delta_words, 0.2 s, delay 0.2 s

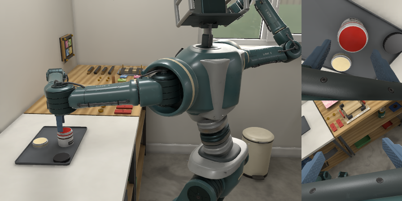R 332 163 1468, -70 67 27, 41 6 91, 110. L -368 538 1100, 0 100 -1, 20 -1 -98, 77. Base. Camera 633, 0 36 93, 100 -1 0

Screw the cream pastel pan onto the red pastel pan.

R right 0 L left 27 down 2 near 2 ccw 51 tipleft 1 B500500500
